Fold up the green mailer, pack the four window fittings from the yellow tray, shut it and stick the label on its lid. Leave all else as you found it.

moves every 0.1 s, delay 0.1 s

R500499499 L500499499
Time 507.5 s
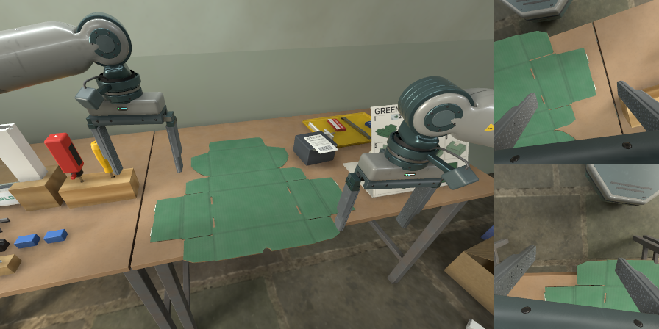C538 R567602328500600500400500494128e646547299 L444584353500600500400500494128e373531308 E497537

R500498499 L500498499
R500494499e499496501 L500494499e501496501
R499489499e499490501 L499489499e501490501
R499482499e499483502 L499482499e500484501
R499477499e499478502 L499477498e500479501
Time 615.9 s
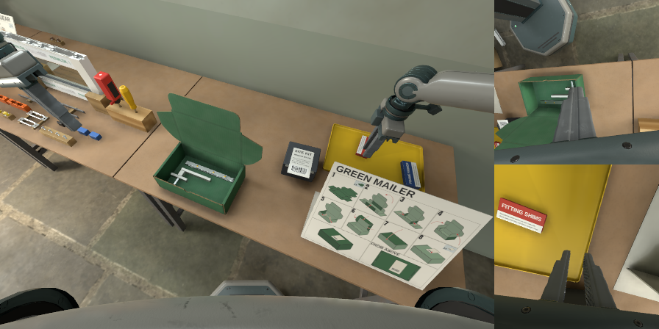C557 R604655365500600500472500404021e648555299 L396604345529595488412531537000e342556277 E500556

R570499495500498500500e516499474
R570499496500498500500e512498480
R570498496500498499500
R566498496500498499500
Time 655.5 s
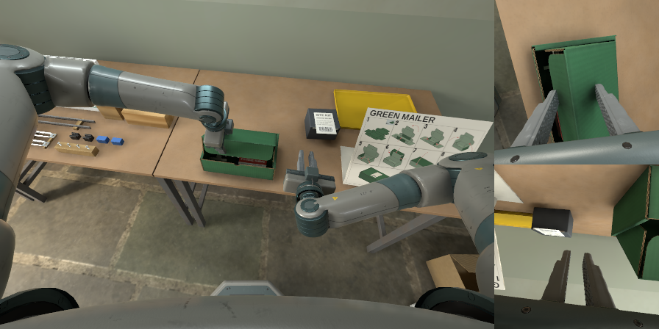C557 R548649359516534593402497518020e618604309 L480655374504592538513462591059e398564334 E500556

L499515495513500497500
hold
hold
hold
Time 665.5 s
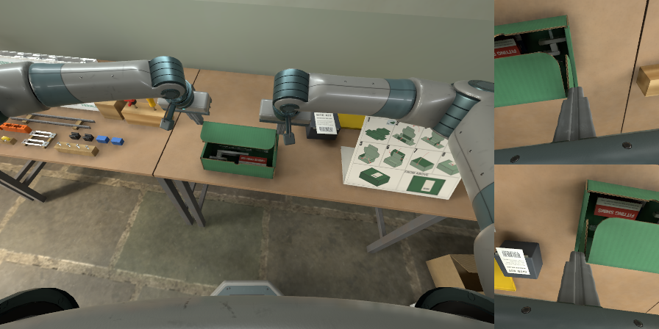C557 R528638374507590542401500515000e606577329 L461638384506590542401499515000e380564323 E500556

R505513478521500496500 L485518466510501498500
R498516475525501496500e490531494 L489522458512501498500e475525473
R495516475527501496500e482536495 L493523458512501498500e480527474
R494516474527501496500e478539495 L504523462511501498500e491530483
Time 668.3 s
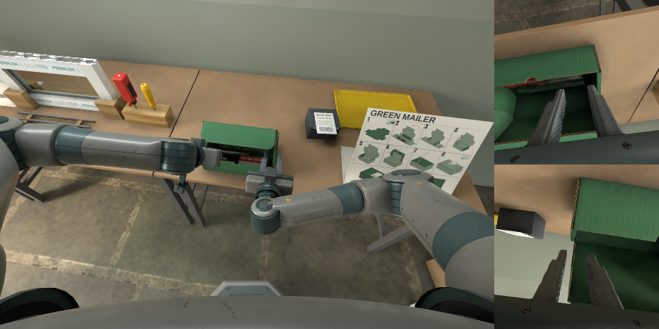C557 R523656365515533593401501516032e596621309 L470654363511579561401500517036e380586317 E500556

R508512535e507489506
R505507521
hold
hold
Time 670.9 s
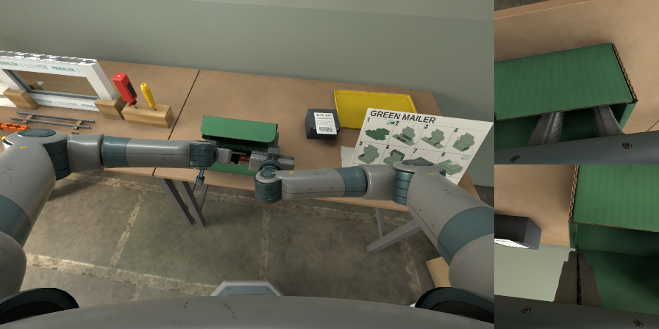C557 R525659379516544589402498518002e598616313 L475681383511579561401500517036e392598319 E500556

L511498497e509500505
L510498497
L507499498
hold
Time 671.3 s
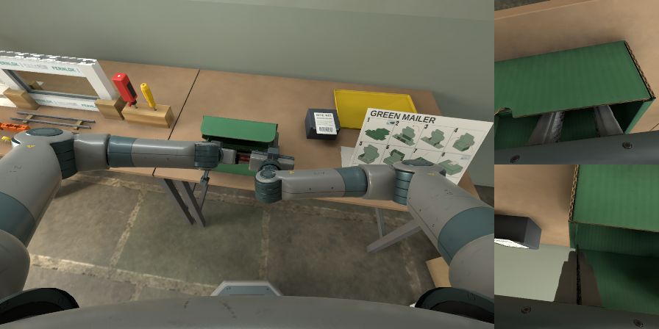C557 R525659379515544589402498518002e598616313 L479681382511579561401500517036e395598320 E500556

hold
hold
L497490493500500500523
L493480486
L491467476
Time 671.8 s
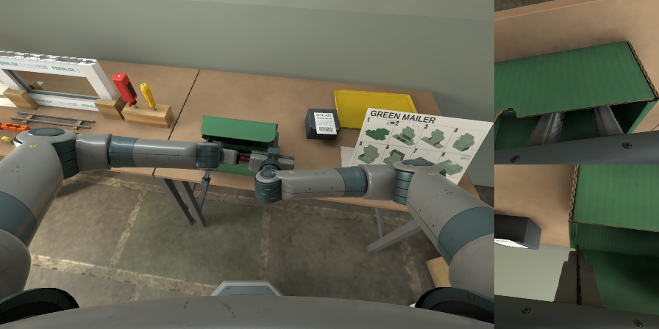C557 R525659379515544589402498518002e598616313 L479680382511579561401500517048e395598320 E500556

L491460469e480482498
L493455465e482481499
L493453464e483479500
L494453463e485481500
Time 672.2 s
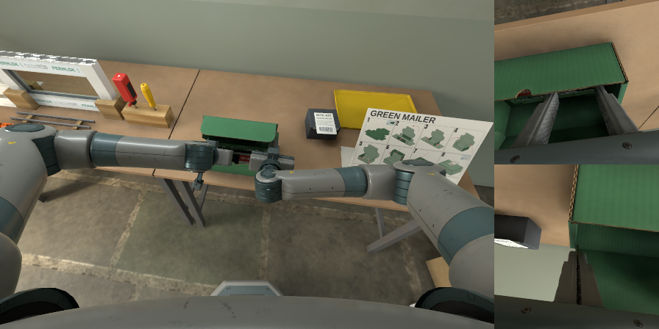C557 R525659379515544589402498518002e598616313 L477668373511579561401500517059e388593319 E500556

L493452464e486481500
L494452464500502501500e489480501
L494452465499504503500e490475504
R499501498503500500500 L495454470498513508500e490464507
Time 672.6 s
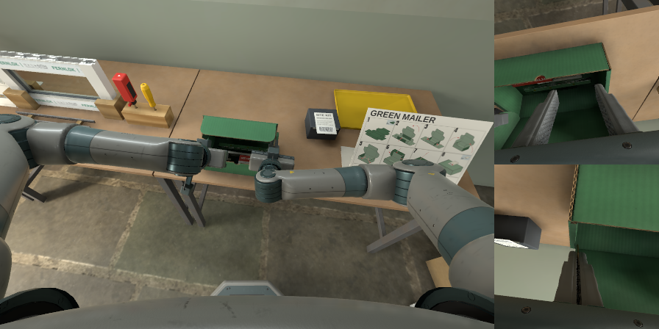C557 R525659379515544589402498518002e598616313 L474652360511579561402500518059e383587319 E500556

R499503498506500500500 L496457476496523513500
R499504497508501500500 L497462483496531517500
R499504497508501500500 L499467488495535519500
R499503497506501500500 L500473496495536519500
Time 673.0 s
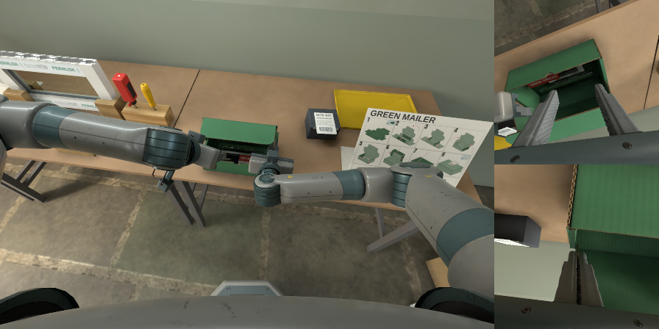C557 R524660379516539591402497518002e597618312 L473637351514582556409489539059e379573321 E500556

L503478503494536520500
L507485513494535519500e510453511
Re499498501 L511491522494535519500e519458515
L512496530495535519500e524465516
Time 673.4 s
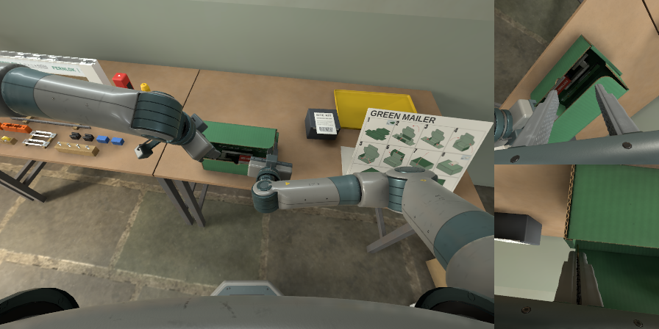C557 R524661378517534592402497519002e596620310 L473630352516589544438475574059e380556324 E500556

L513499533495536519500e531470518
L513499535495536519500
L513501535496535518500
L511513532497529516500
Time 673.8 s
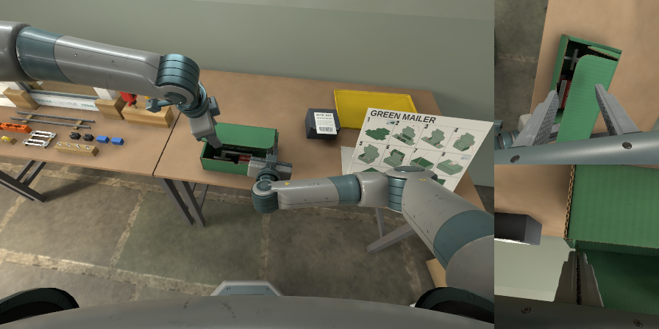C557 R524661378517534592402497519002e595620310 L478629363511594532480471594059e389544329 E500556

L509526528499522512500
L506532521501513507500
L503532516500507503500
L502525514496502502500
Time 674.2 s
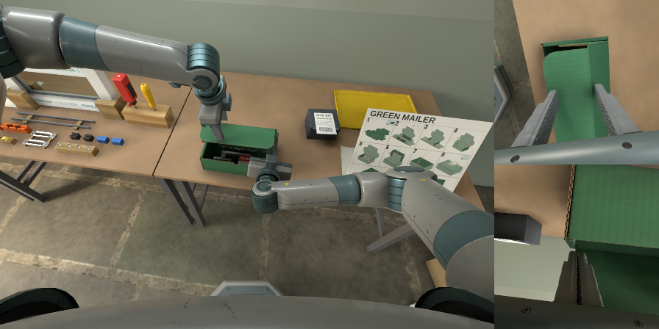C557 R524661378517534592402497519002e595620310 L481636373504596526513474596059e400545334 E500556

L501521514490500502500
L501516513485500503500
L502513511483500502500
L502509507487500502500
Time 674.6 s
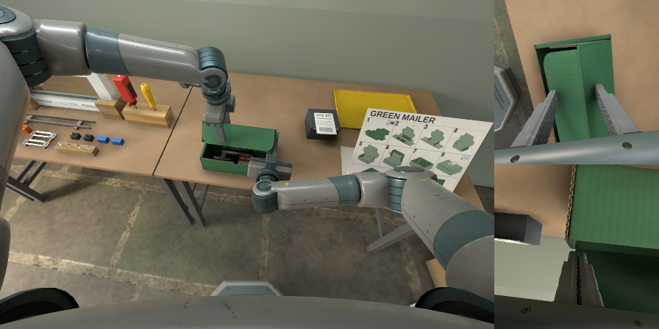C557 R524661378517534592402497519002e595620311 L481644379502599516515483597060e405550337 E500556

L501507503493500501497
L500504499498500500500
hold
hold
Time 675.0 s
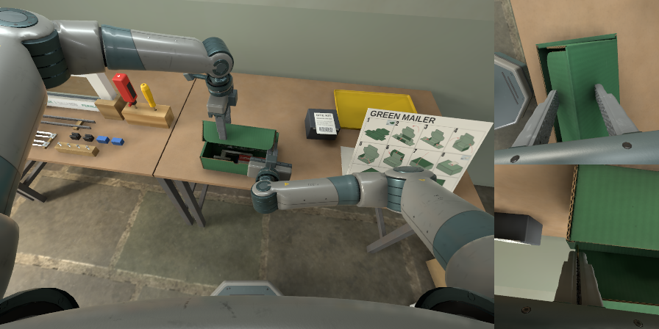C557 R524662378518534592402497520002e595620310 L482645381500600506516494599058e410552338 E500556

hold
hold
R500497499500499501518
hold
L500503498
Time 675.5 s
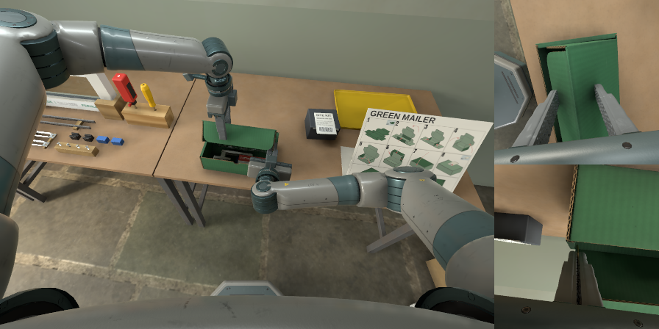C557 R524661378517534592402497520004e595620310 L482645381501600506516494599058e410552338 E500556

hold
R498496488
R495488468e498505497
R496481452e501507494 Le503499501
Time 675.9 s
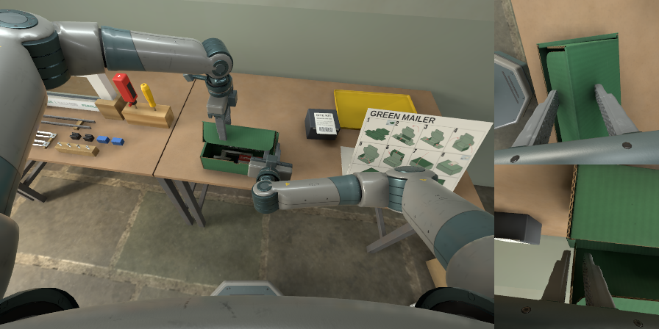C557 R524661378517534593402497519020e596620310 L482646380501600505516495599058e410552339 E500556

R505478448e509512485
R523480460e525516471 L499504497504499500500
R544483477e544508464 L498509493510499499500
R559486492e558493467 L498515489517499498500
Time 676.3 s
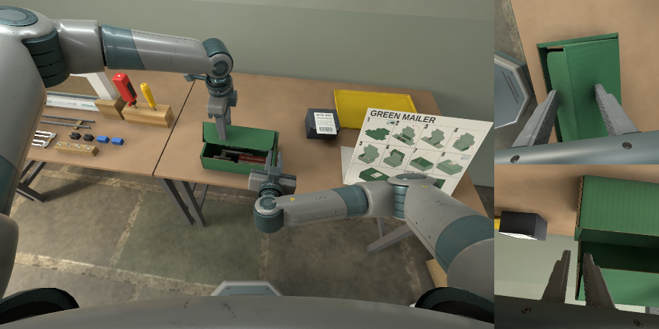C557 R525654362516535593402496518020e599623306 L482646380501600506516494599058e410551339 E500556

R566487499e564477474 L497519487521500497500
R555489501 L498521487522500496500
R534493500 L498522488522500496500
L499522490522500496500
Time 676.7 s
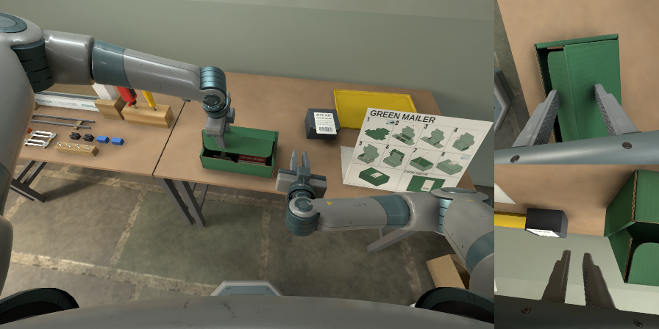C557 R545650360516534592402496519020e618618296 L481652377503596528515472595058e404553337 E500556

L499522492521500496500
L500517494517500496500
L500510496
L500503498504500499500
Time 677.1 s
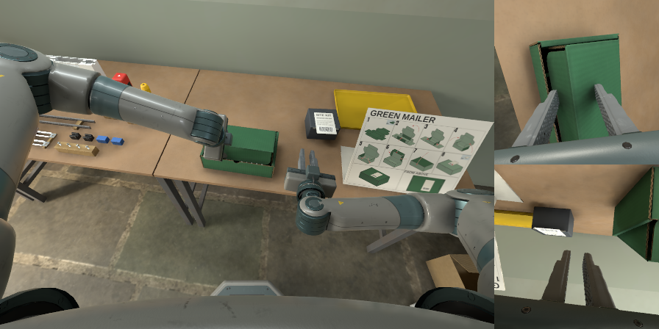C557 R549649361516534593402496519020e622617294 L481659374507586551513449585058e400564334 E500556

hold
hold
hold
hold
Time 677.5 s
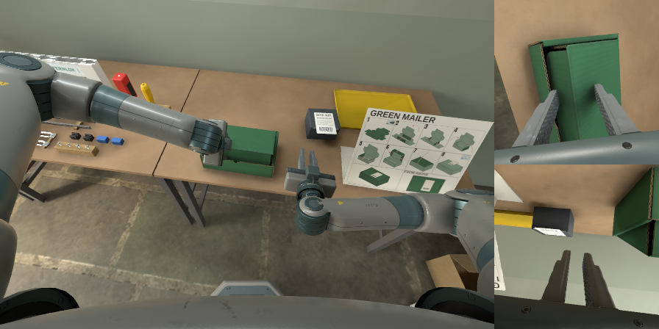C557 R549649361516534593402496519020e622617294 L481660374508584554513446583058e399566334 E500556

R505494505496493491506 L500502498493500501508
R509490510493487481500 L500503496487500502500
R514486515491482474500e529456513 L499504494480500503500
R515487515490480473500e529451513 L499504493478500503500
